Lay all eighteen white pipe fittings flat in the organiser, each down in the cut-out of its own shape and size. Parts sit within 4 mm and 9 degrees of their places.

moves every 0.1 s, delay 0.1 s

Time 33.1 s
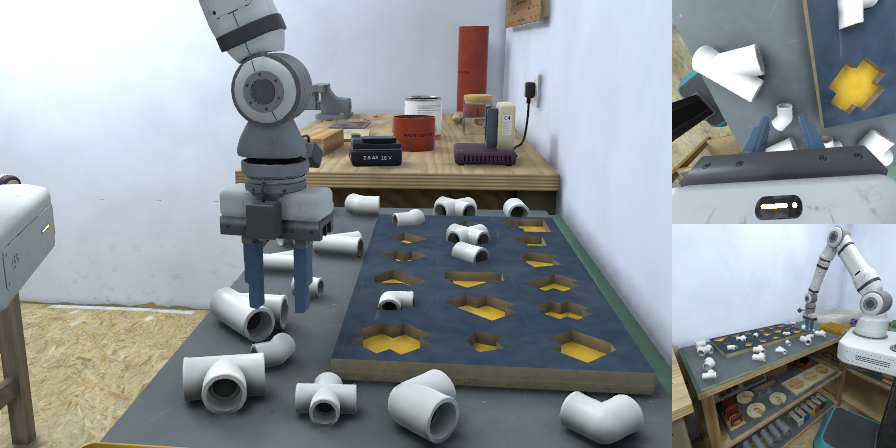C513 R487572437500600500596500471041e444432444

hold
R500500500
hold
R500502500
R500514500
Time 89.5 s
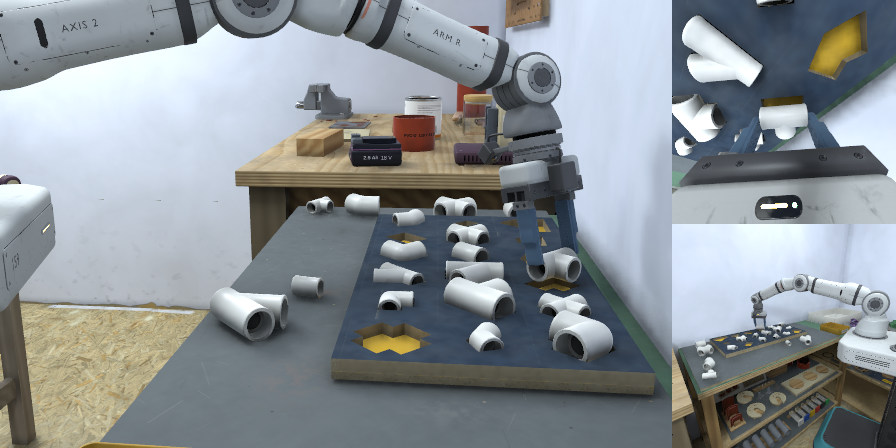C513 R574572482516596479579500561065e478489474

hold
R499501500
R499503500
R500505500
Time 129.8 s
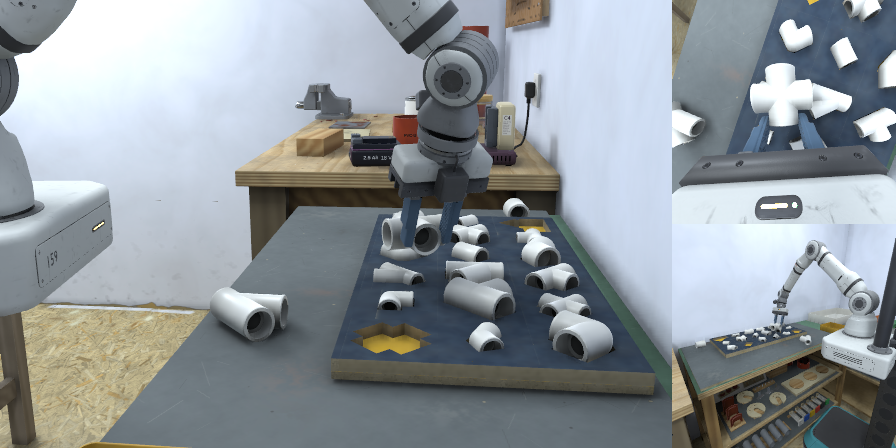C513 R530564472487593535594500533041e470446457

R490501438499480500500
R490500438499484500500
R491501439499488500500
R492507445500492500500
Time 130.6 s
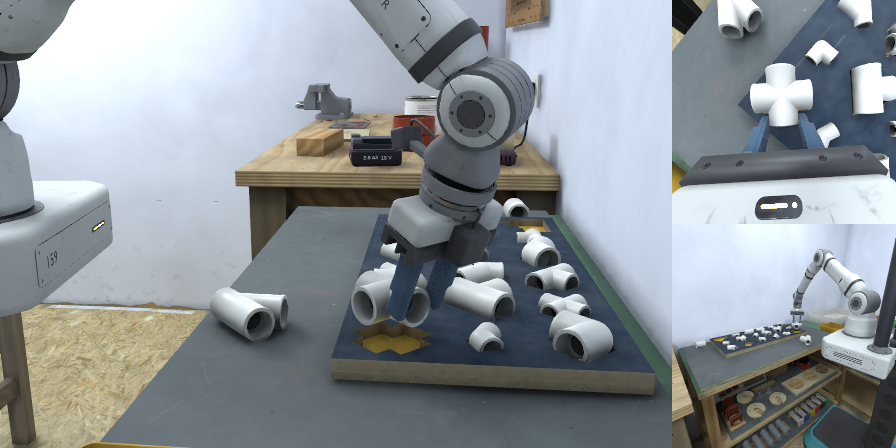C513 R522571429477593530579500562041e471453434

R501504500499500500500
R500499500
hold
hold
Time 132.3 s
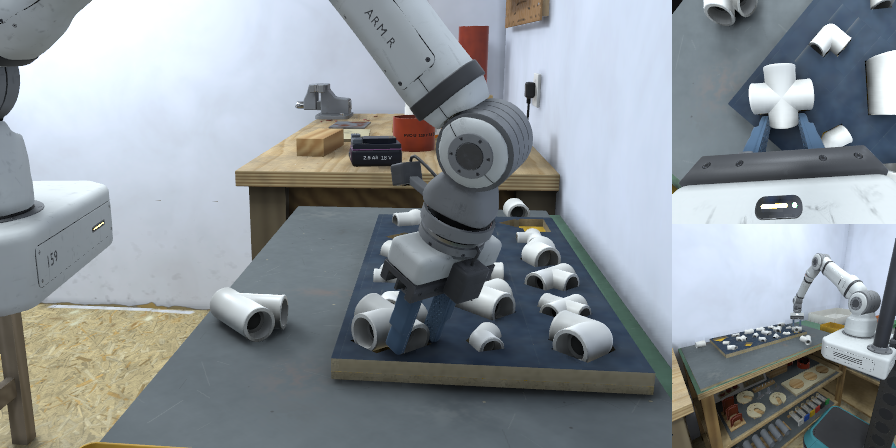C513 R522579429477593529579500562041e475459433

R500481500
R500493500
hold
hold
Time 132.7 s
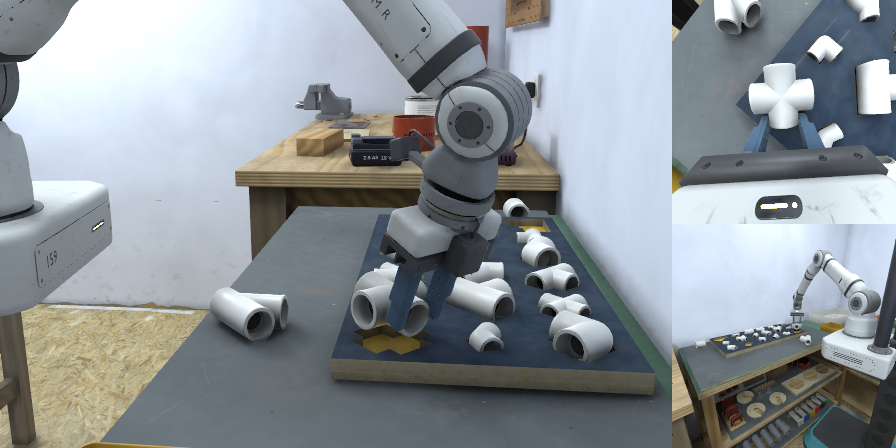C513 R522573429477593529579501562041e472455434

R500500499493500493500
R501502499487500487500
R500500500491500490500
hold
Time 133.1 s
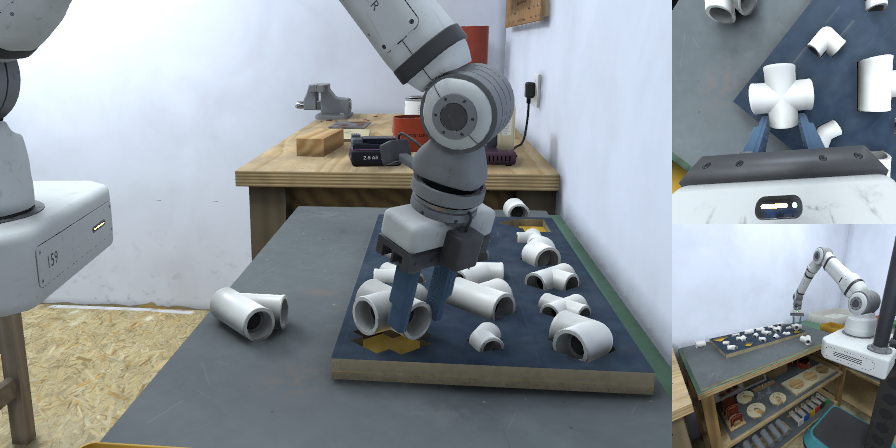C513 R523573429486597520579499562041e470450437

hold
hold
R499502501
R499504500
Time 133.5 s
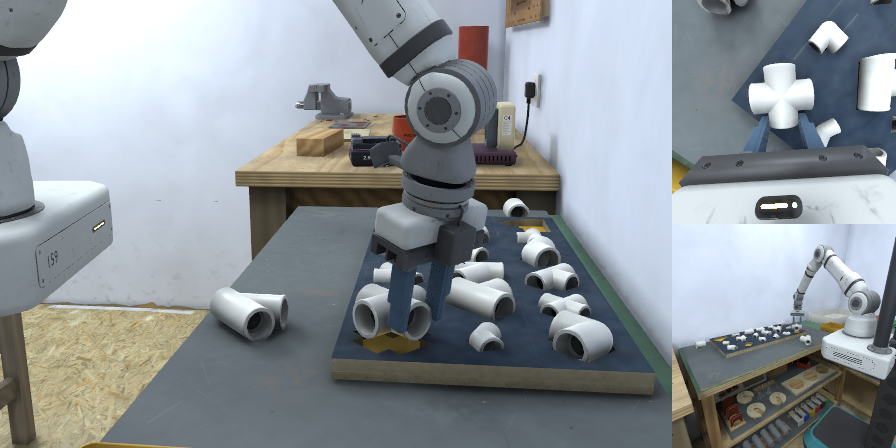C513 R523573429489598517579498562041e469449437

R500506500
R500506500
R500506500
R500507500
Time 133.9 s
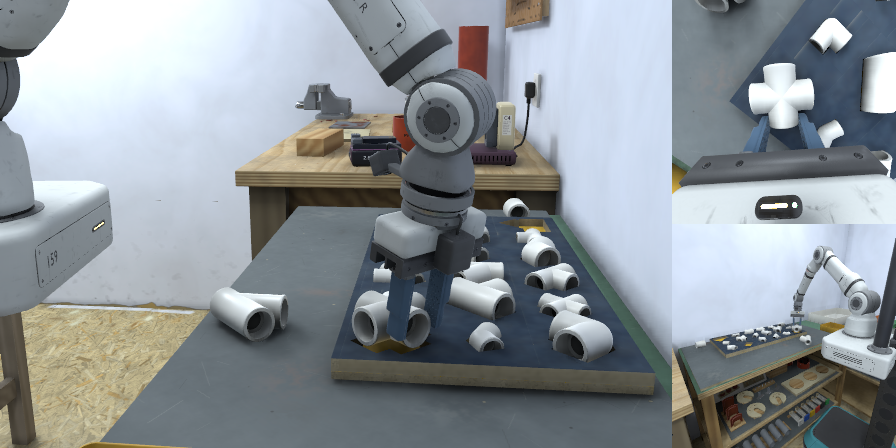C513 R523576429489598517579498562041e470450437

R500507500
R499506500
R499503500
hold
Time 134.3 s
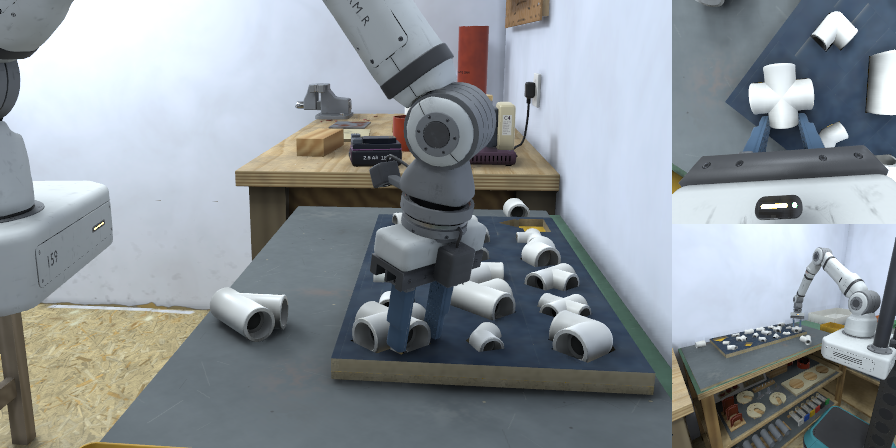C513 R523579429489598517579498562041e471452437

R500500500
hold
R500500500500500500510
hold
hold
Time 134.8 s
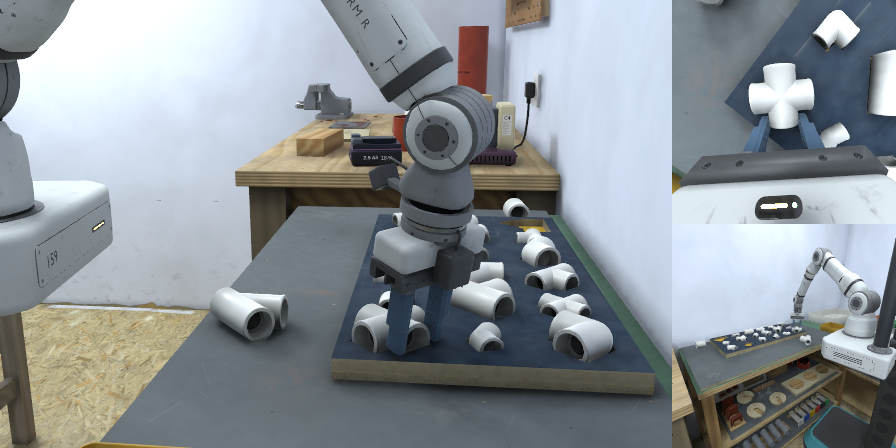C513 R523579429489598517579498562043e471452436

hold
R500497500
R500485500
R499471500
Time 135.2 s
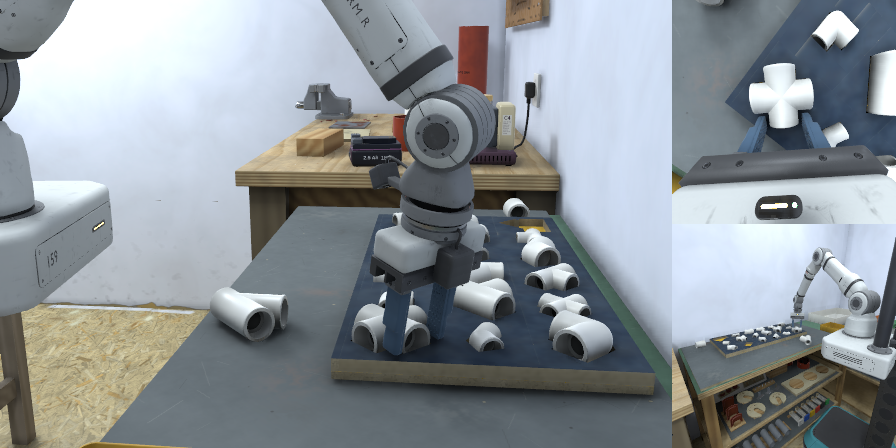C513 R523578429489598517579498562051e471452437

R493457501498500499500
R483452503496500498500
R466462506494500496500
R452476508492500495500
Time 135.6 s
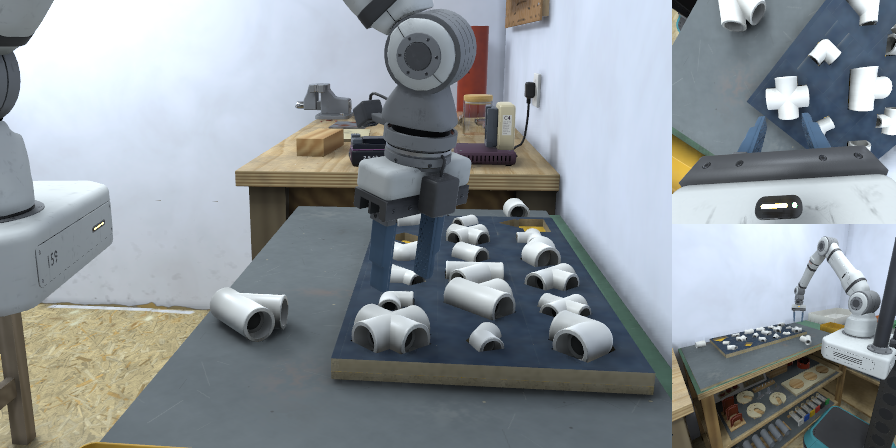C513 R518560430492599513579498562051e461440440

R448484509492500495500
R450488510492500496500
R458492508495500497500
R469494506497500499500
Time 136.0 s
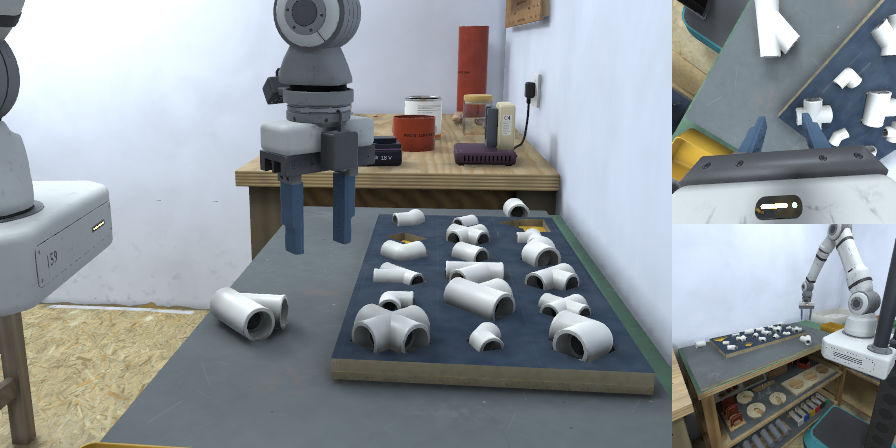C513 R496554434499600501579500562051e442424447

R483497503499500500500
hold
R500500500
hold
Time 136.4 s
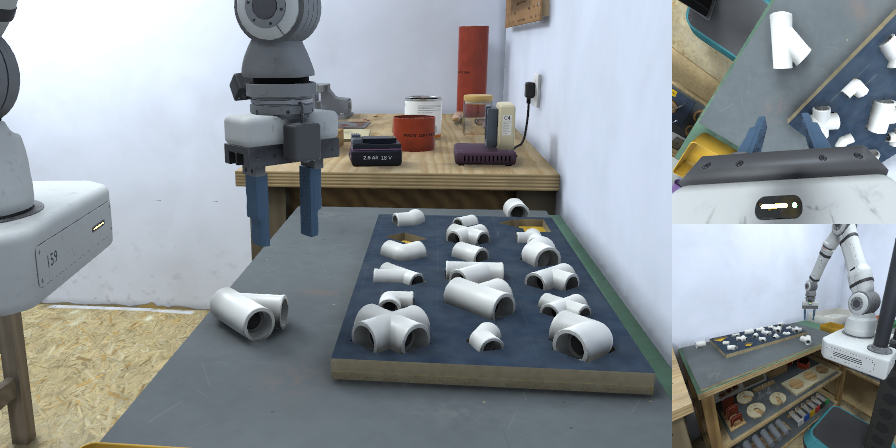C513 R489553435500600500579500562051e435420449

B499500500
B493500500
B482500500
B471500500
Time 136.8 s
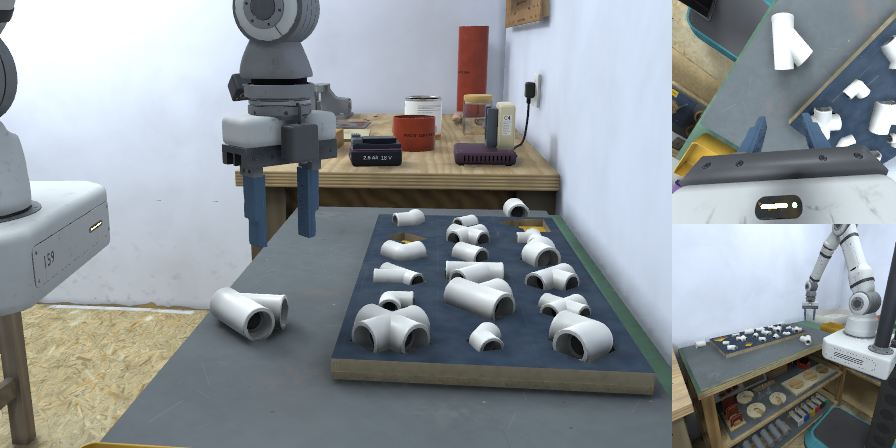C513 R488553435500600500579500562051e434420449

B462500500
B456500500
B454500500
B456500500
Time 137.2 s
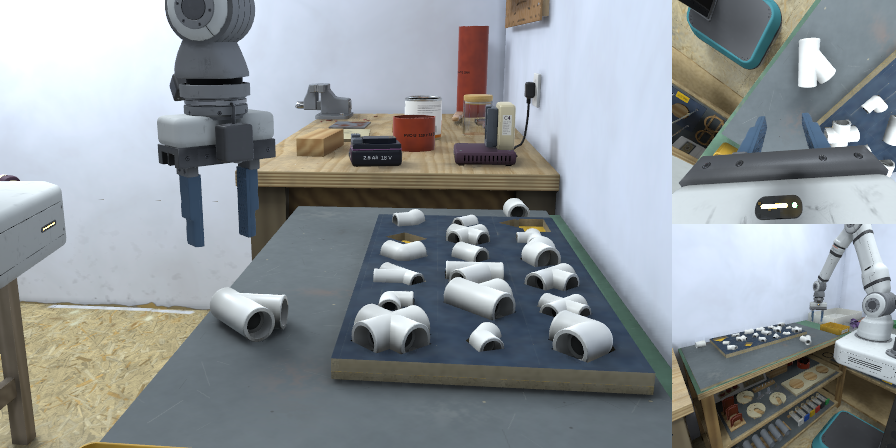C513 R470553435500600500579500562051e418420450

B461500500
B470500500
B482500500
B493500502
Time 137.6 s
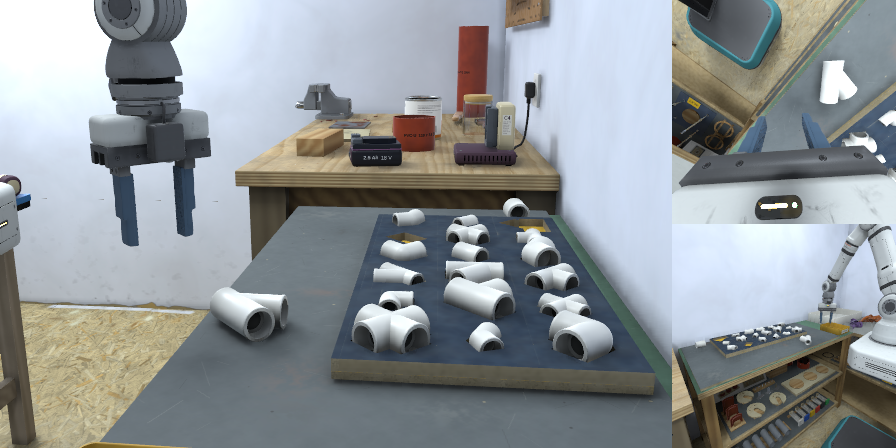C513 R455553436500600500579500562051e402420450

B499500507
B500500515
B500500526
B501501535
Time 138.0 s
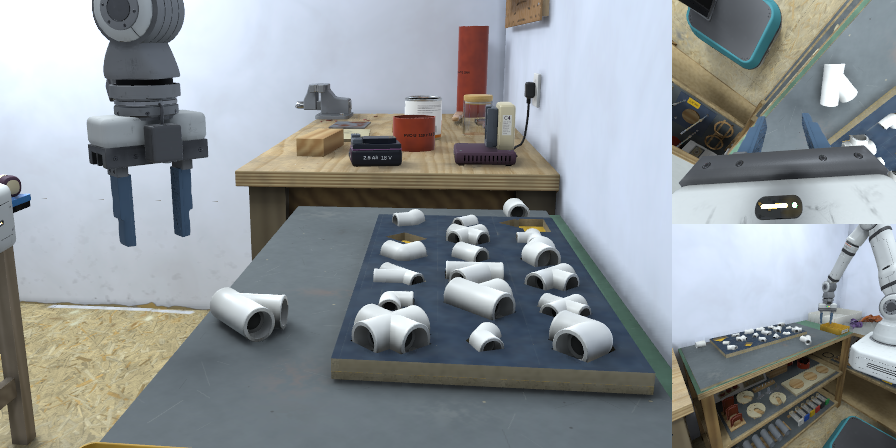C513 R455553437500600500577500563051e400420450

R501500501 B501501545
B501501555
B501501565
R499500501 B501502573
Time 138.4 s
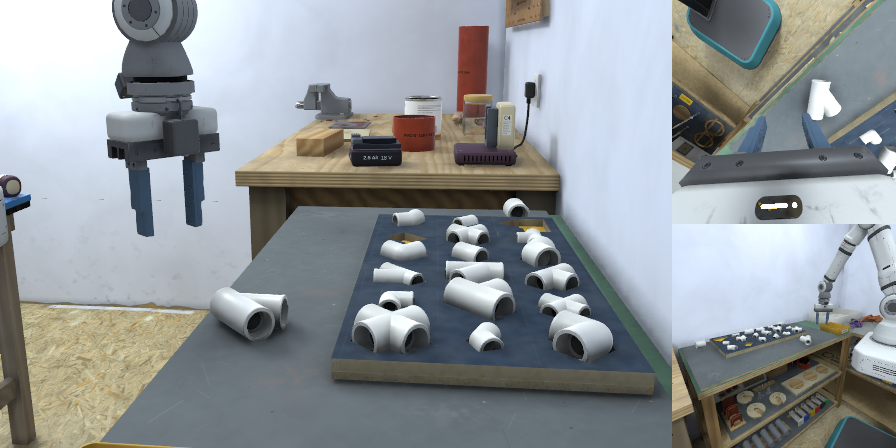C513 R456553448500600500571500570051e401420455

B501503582
B501504591
R500500501 B501505598
B501506604
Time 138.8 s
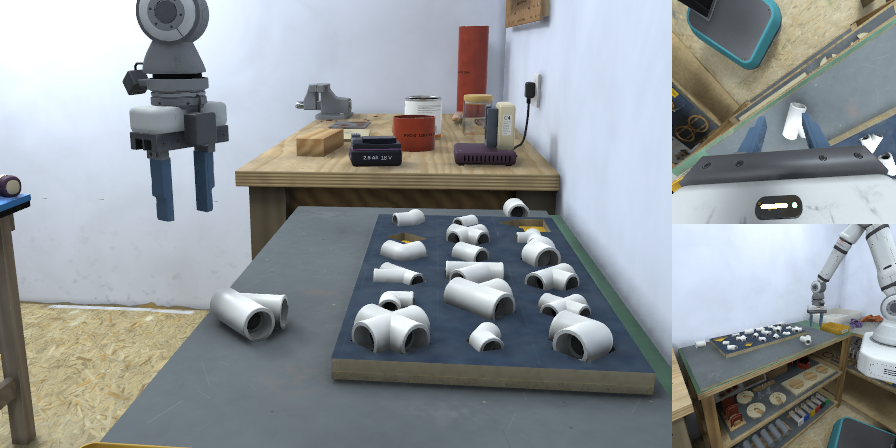C513 R457553467500600500558500582051e401420463

B501507609
B502509612
B502510613
B501510614
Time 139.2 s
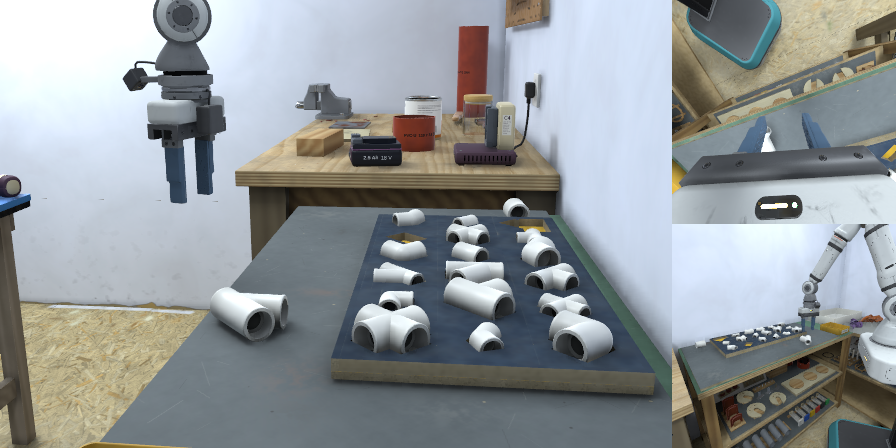C513 R453553493500600500537500593051e400420476

B502514612
R500500501 B505518604
B502514601
B501515602
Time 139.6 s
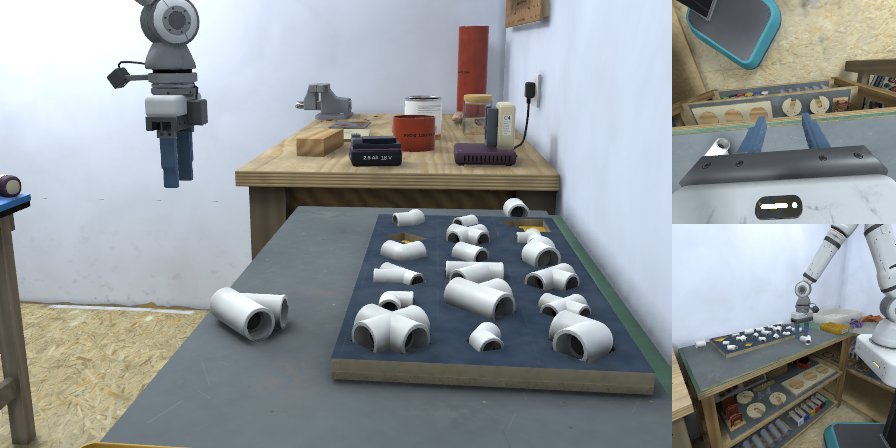C513 R441553522500600499510501600051e394420489

B505522584
B503521577
B500518577
B503524567
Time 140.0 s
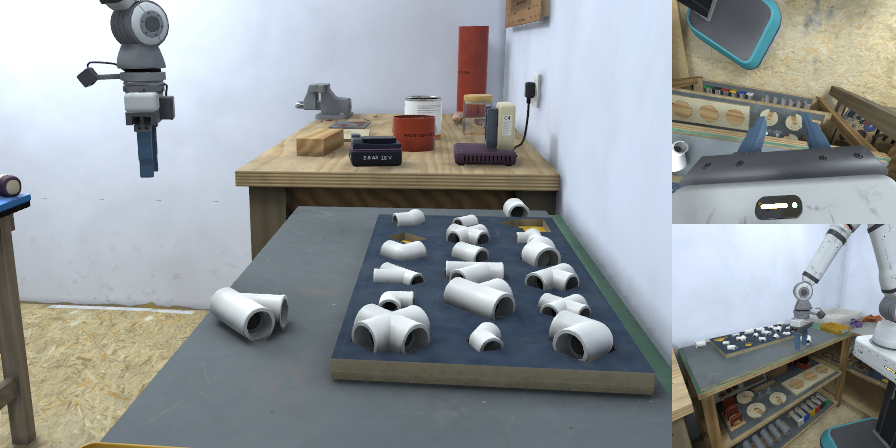C513 R424553543500600500483500599051e387420501

B501526559
R500501502 B498523557
B498525556
B498529545
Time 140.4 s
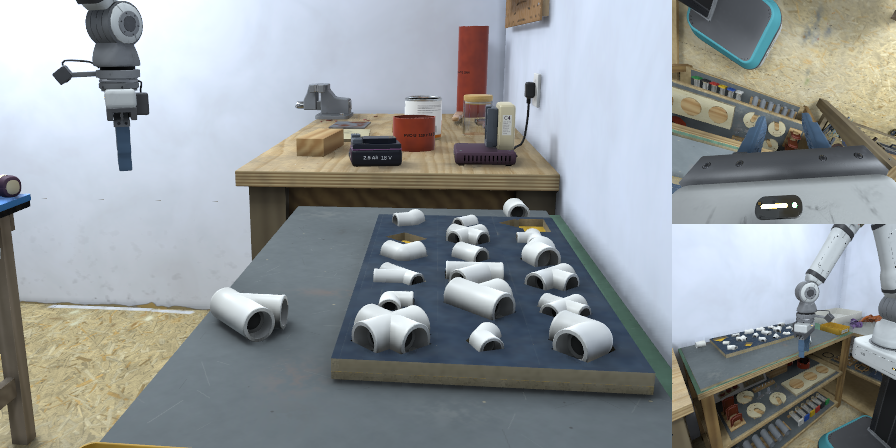C513 R411552554500600500468500595051e380420509

B496528543
B496528539
B496530529
B496531519
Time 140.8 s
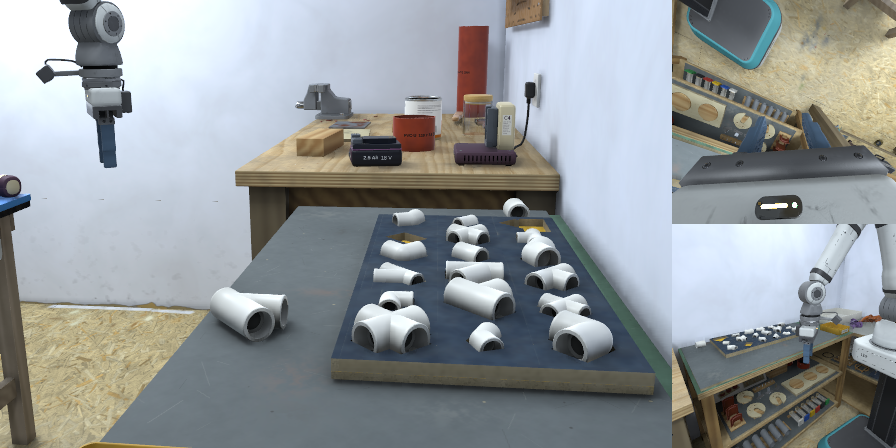C513 R402552561500600500459500591051e376420512

hold
B499531505
R500500500 B505531502
B511531494
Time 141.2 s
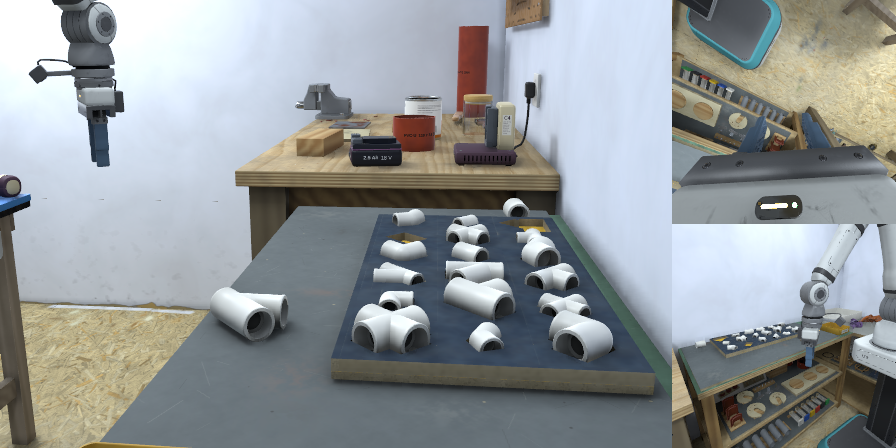C513 R398552565500600500455500589051e374420514

B517530487
B523530483
R500500500 B528529482
B533529482
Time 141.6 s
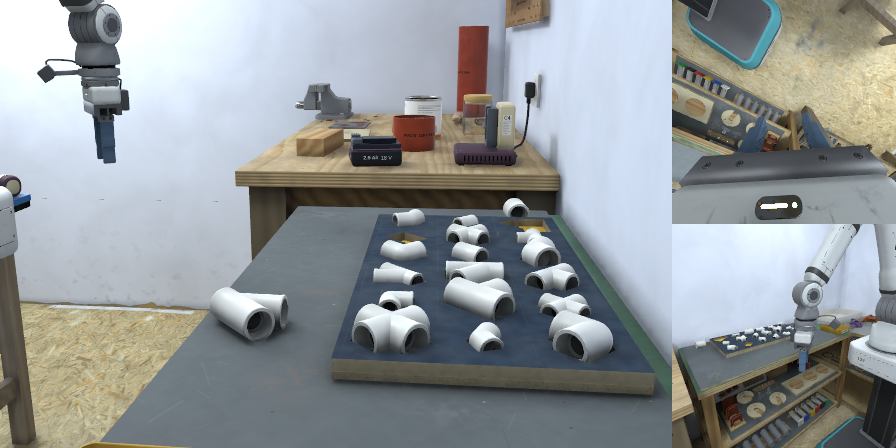C513 R398553575500600500454500589051e374420523

B537528482
B541528482
B544527482
B546526482
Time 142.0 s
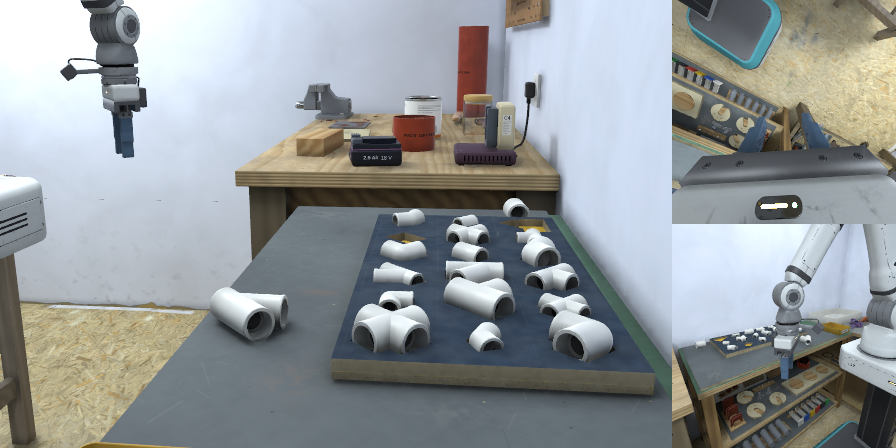C513 R402553593500600500454500589051e378420540

B548526482
B549525482
B548524482
B547524482
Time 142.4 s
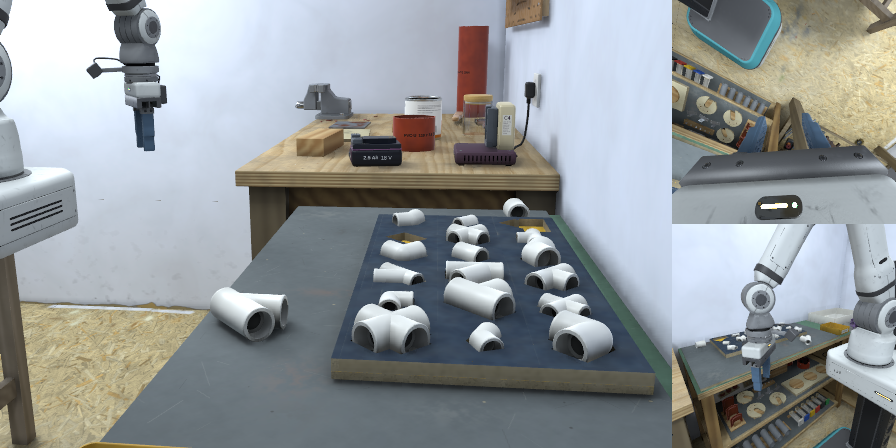C513 R406553614500600500454500589051e382420561

B546523482
B543522481
B540522481
B536521481
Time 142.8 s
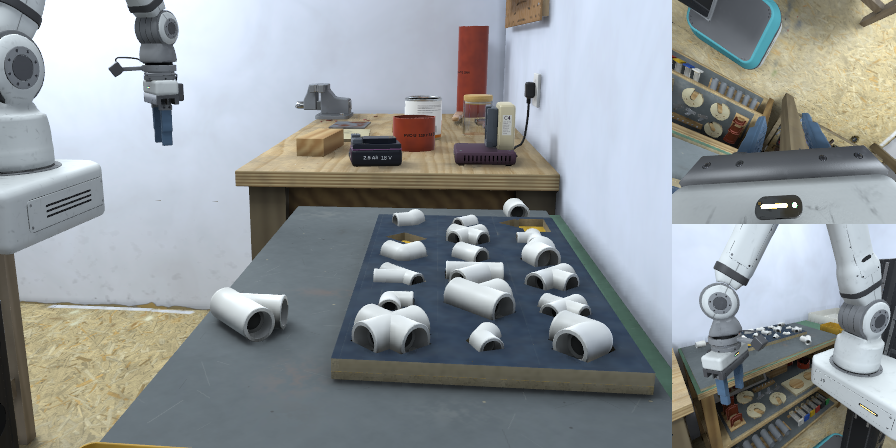C513 R410553634500600500454500589051e386420581

B532521481
B527521481
B521520481
B516520481
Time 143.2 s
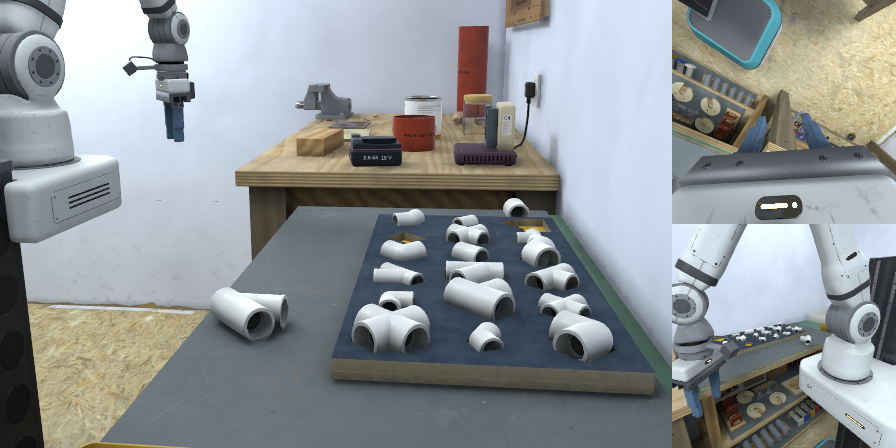C513 R413553648500600500454500589051e389420596

B510520481
B504520481
B500520479
B500519478
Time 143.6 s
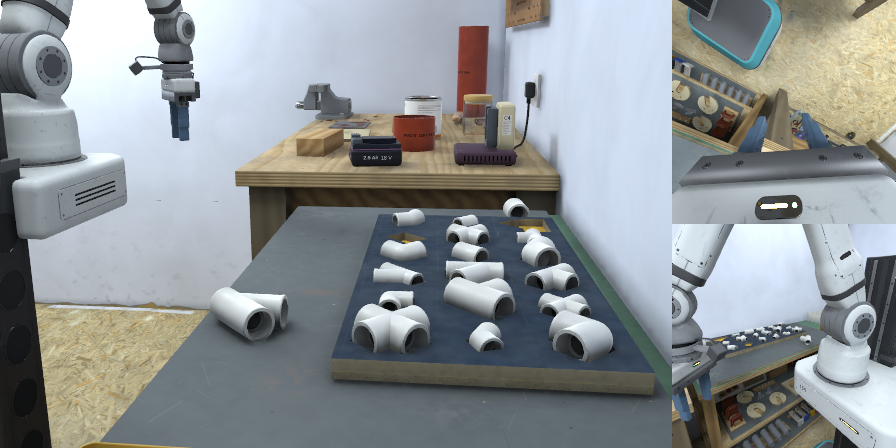C513 R415553651500600500455500589051e390420601

R501500500 B501519475
B502519466
B503518456
B505517446
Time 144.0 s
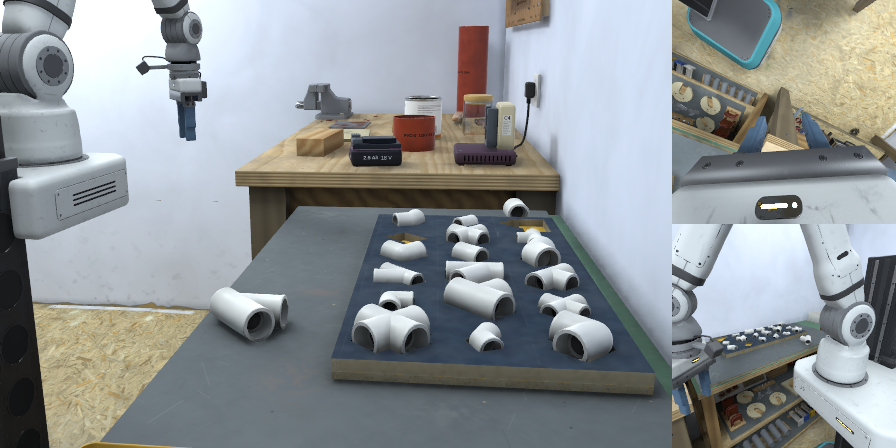C513 R419553650500600500459500591051e392420601

B506517436
R501500500 B507516424
B507516412
R501500499500501500500 B509514402
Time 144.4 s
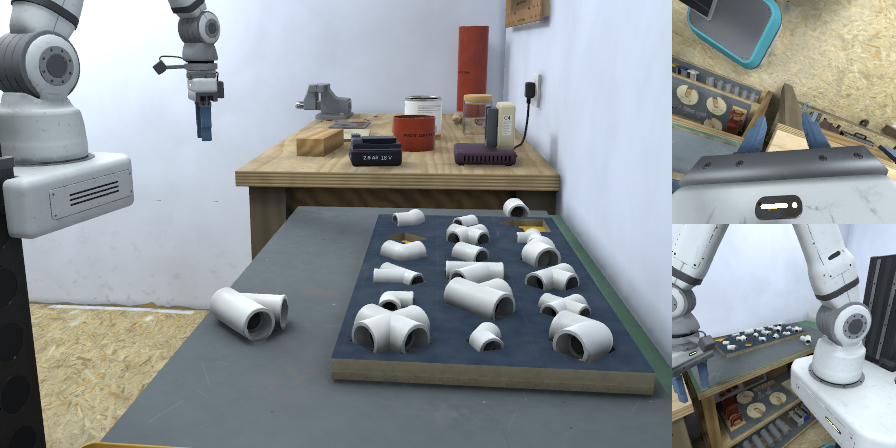C513 R430553648500600500468500595051e397420602

B510513393
B511511384
B511510376
B511508370
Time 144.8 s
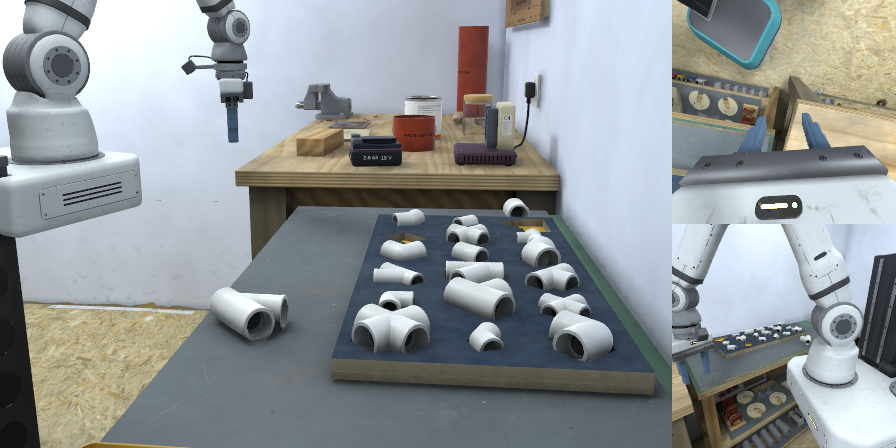C513 R448553640500600500486500599051e407420601

R501500499 B512505368
B512503366
B512501363
B513498363
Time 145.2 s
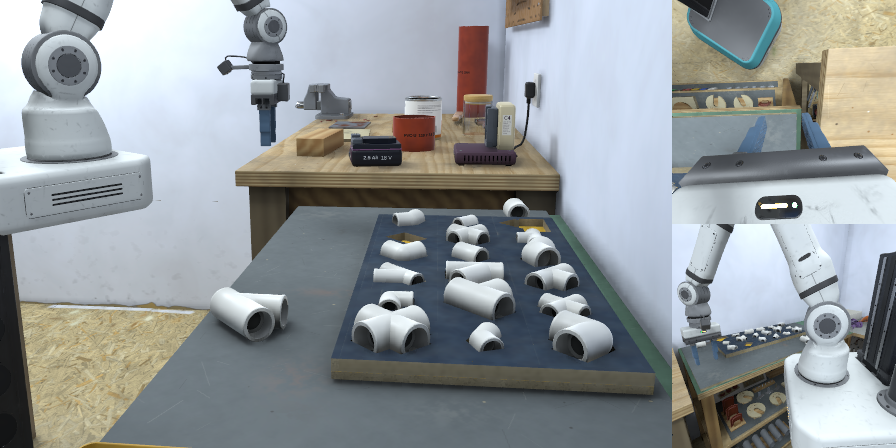C513 R468553624500600500511500599051e419420596

B515495366
B516493369
B515493371
B516490378
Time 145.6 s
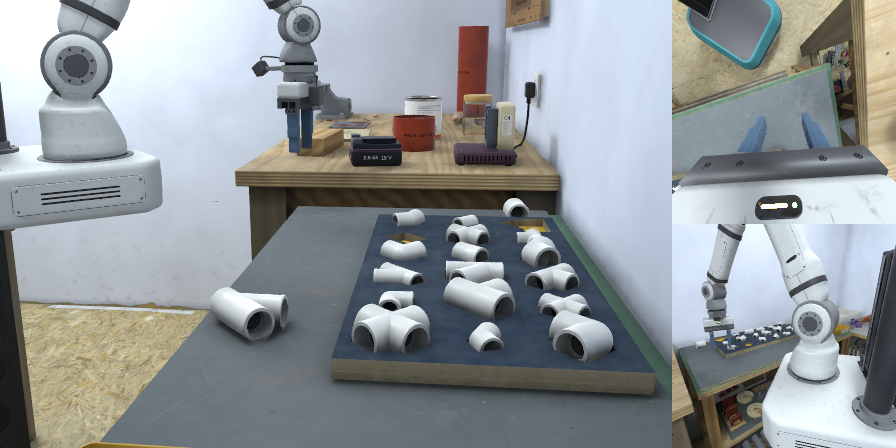C513 R485553600500600500538500592051e430420587

B518485391
B516488401
B511489412
R496497503 B512482431
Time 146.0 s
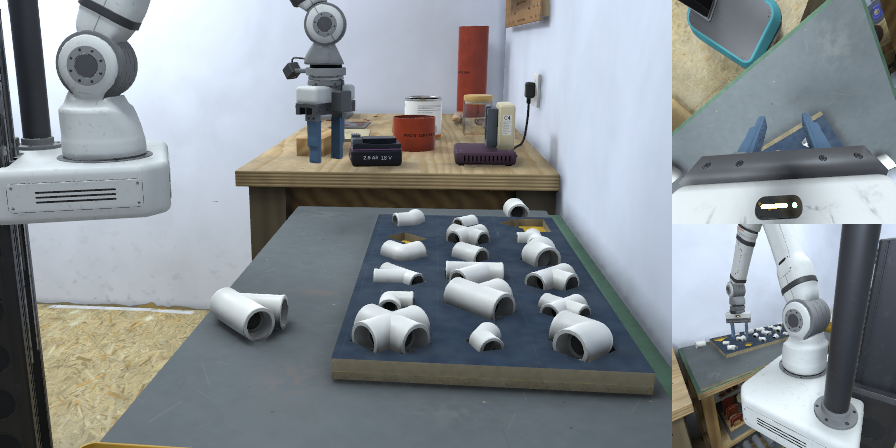C513 R496553570500600500565500576051e440420574

B510479442
B506481442
B506478448
B507474463
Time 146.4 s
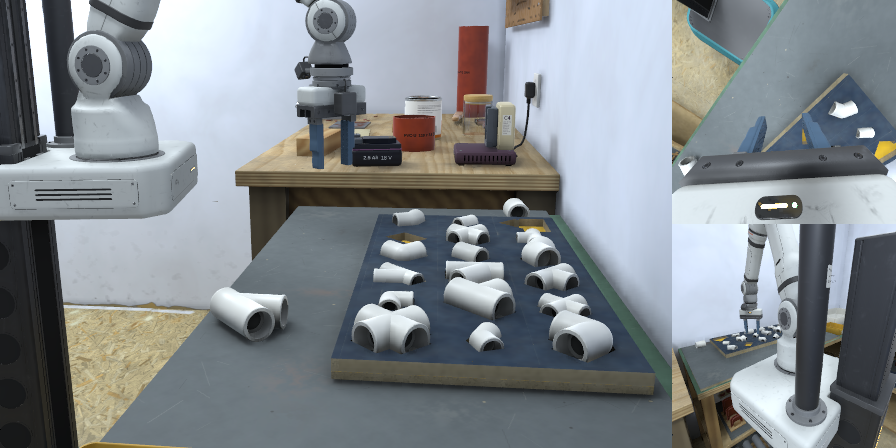C513 R499552551500600500578500563051e445420565

B504475466
R498499503 B503475468
R498499502 B502473477
R501501499500499500500 B500472481
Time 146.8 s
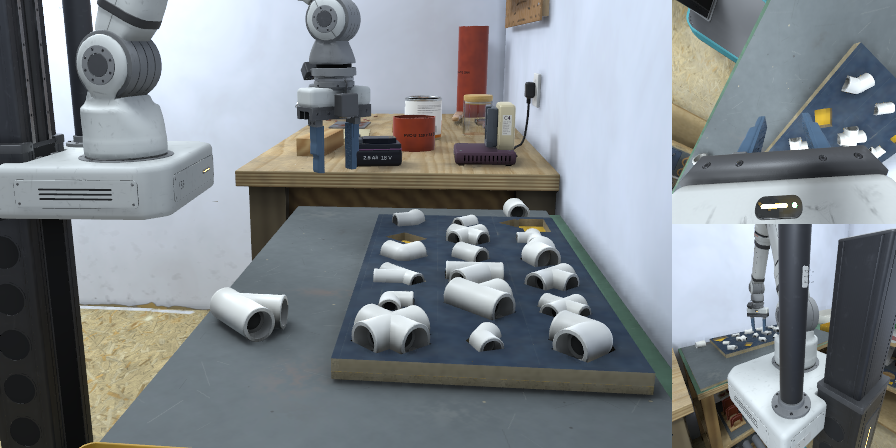C513 R501552540500600500584500554051e449420559

B499472483
R499499501 B498471487
hold
hold
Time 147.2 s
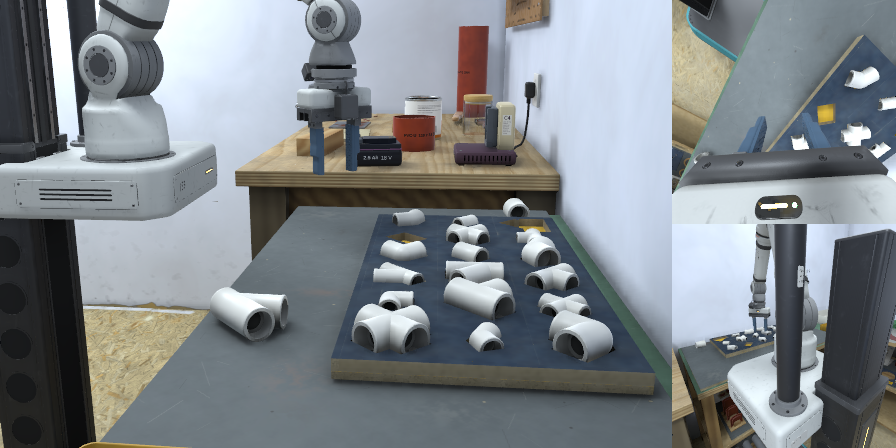C513 R501553538500600500585500553051e449420558

hold
hold
hold
hold
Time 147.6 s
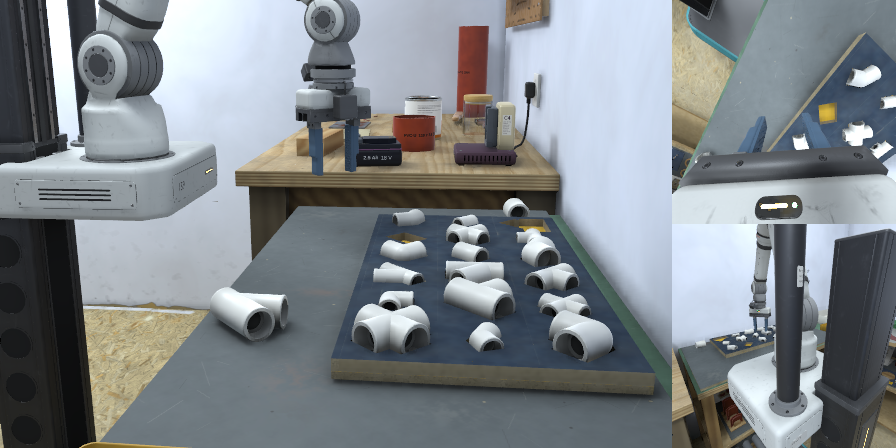C513 R500553537500600500585500553051e448420558

R494502485500508500540 B500500500
R489504471500517500540
R488505467500527500540
R489505472500534500540
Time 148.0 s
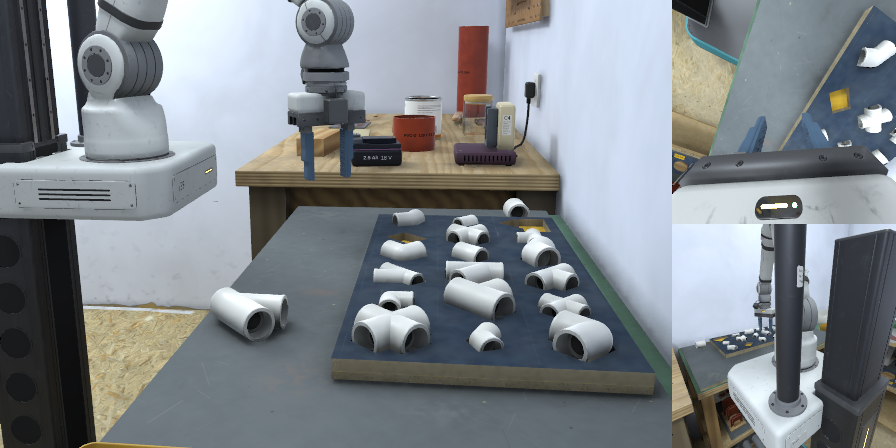C513 R497554529500600500593500537055e448421554

R491504477500538500540
R492503479500539501536
R493502481499538501500
R493503481499538501500
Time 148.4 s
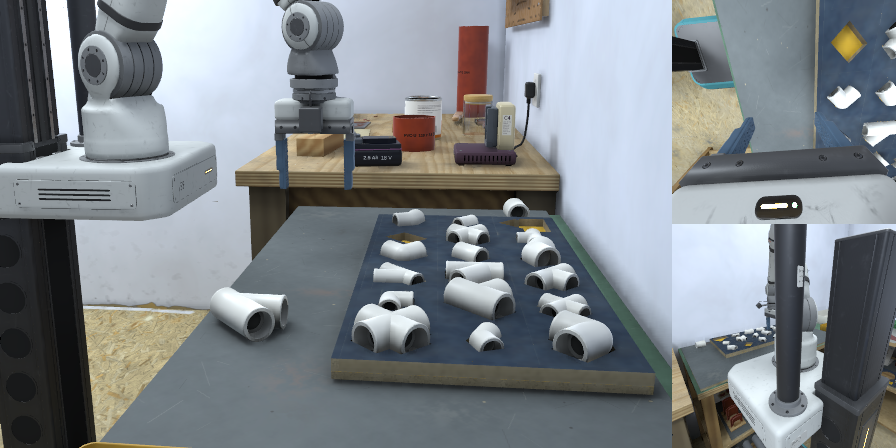C513 R493556519500600501598500480091e448422549

R493503481500539500500
R493503482500539500500
R493502482500538500500
R493502482500538500500
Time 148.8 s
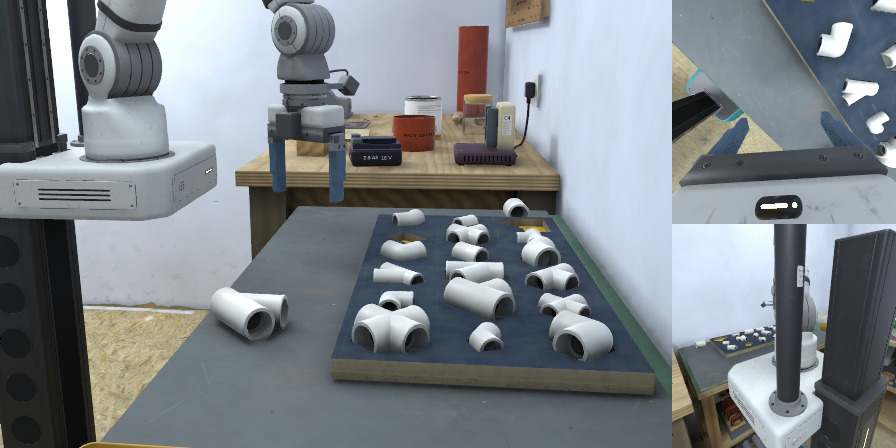C513 R490557511500600500570500429104e447423544

R493503481500538500500
R493503481500538501500
R493503482500539501500
R493503482499539500500
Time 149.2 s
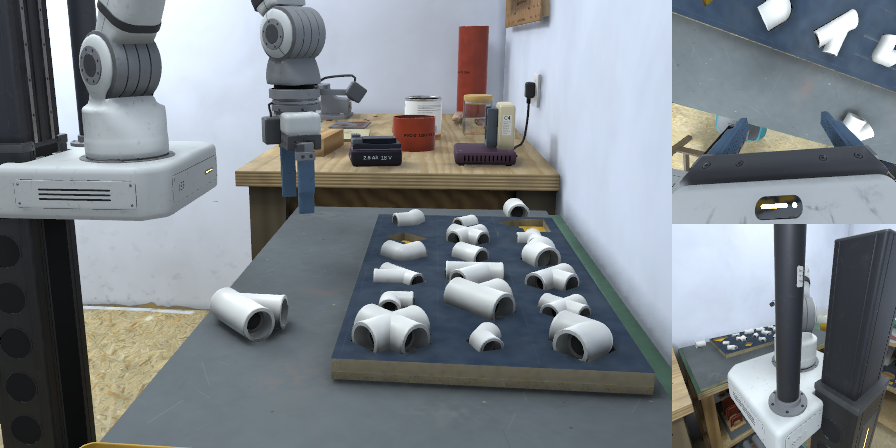C513 R487558503500600500519500402104e447425539

R493503482499538500500
R493502481500538500500
R493502481500539500500
R493503482500539500500
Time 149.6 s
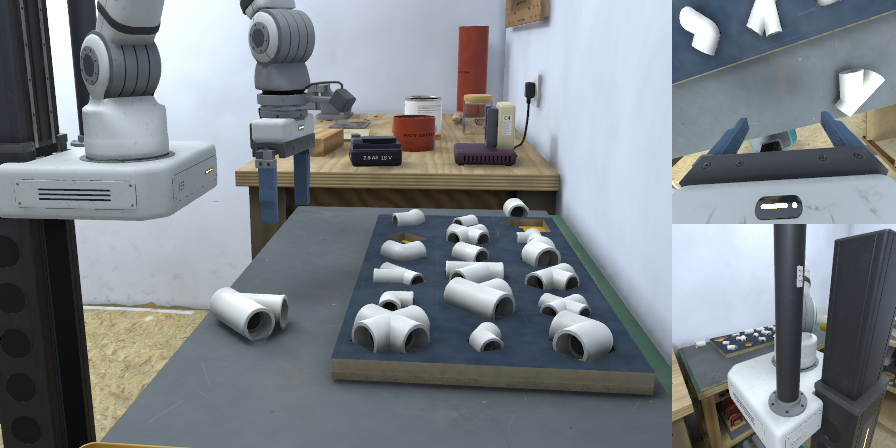C513 R484559495500600500461500408104e446426535

R493503482500538500500
R494503482500538500500
R493503481500538500500
R493503481500538500500
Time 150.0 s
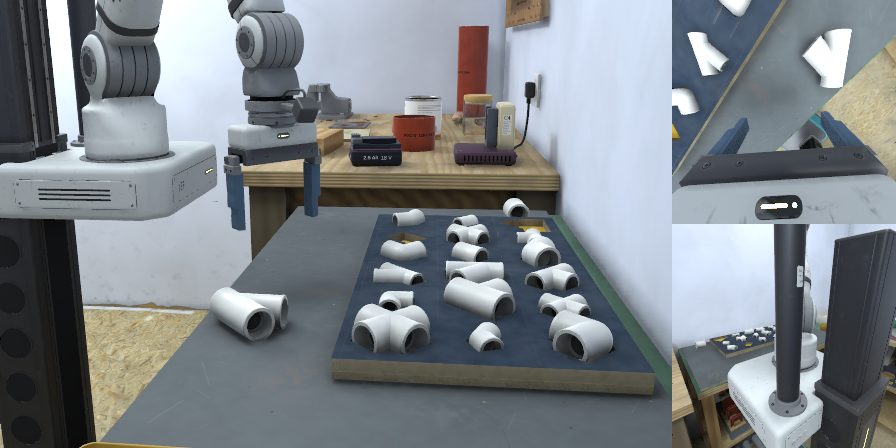C513 R481561487500600500417500445104e445428530

R493503482500539501500
R493503482500539501500
R493503482500538500500
R493504481499538500500
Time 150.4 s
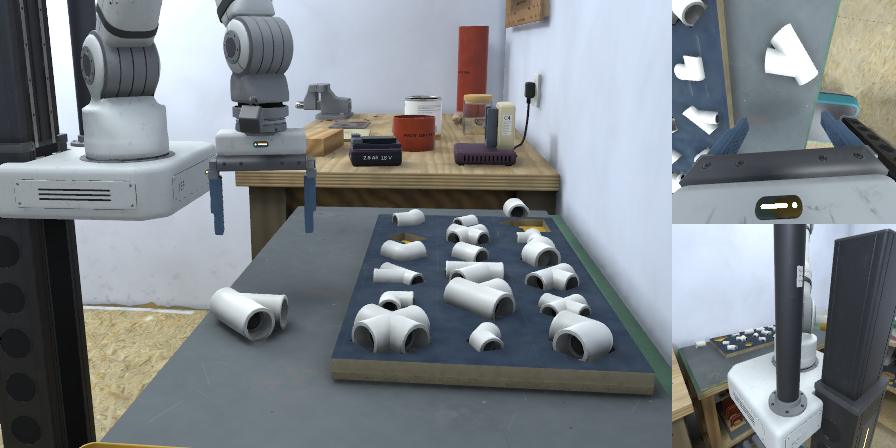C513 R478562479500600500400500500104e444431525

R493505481499539500500
R493505481500539500500
R491508477500539500500
R491512474500536500500
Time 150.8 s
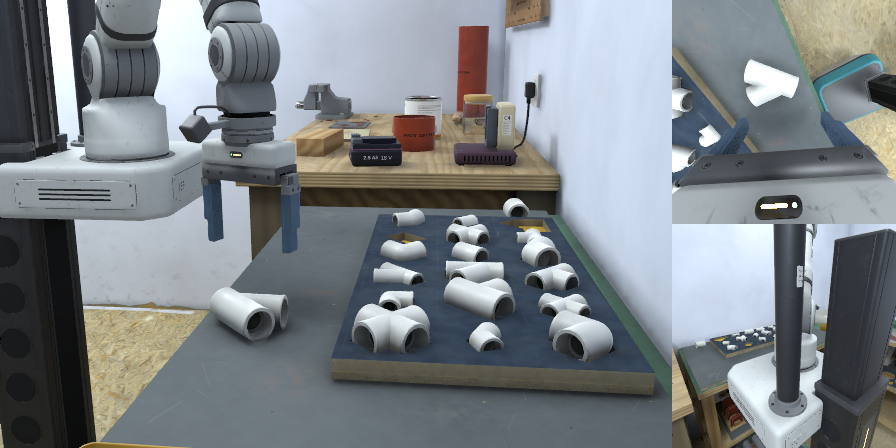C513 R475564470500600500417500556104e443434520

R491518477500527500500
R493521482499517500500
R496514490499508500500
hold
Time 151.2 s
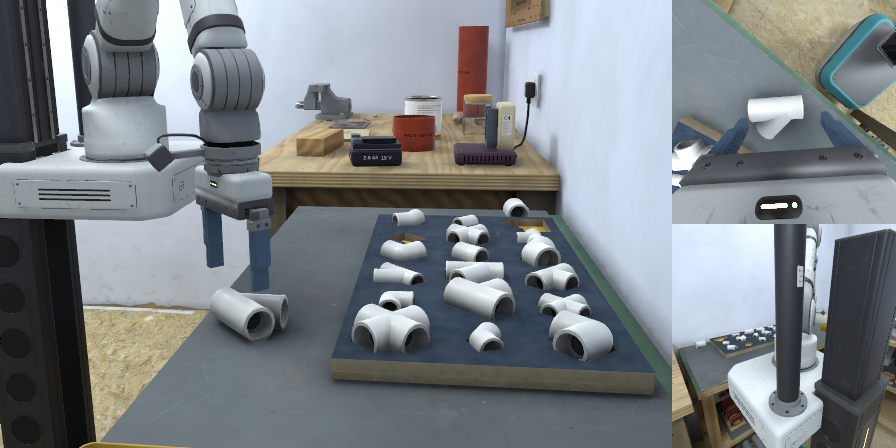C513 R471572461500600500443500582104e443440511

hold
R500499500
R501501499
R503508496
